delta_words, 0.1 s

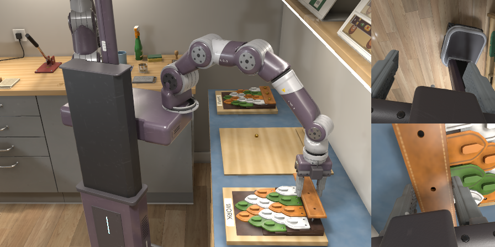R 360 756 945, 0 100 1, -100 0 3, 52. L -439 586 1733, 0 100 0, 92 0 -39, 94. Base. Camera 849, -1 47 88, 100 3 0

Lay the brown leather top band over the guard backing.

R left 3 down 12 near 14 tipnear 1 close 10 L right 0 B500500500
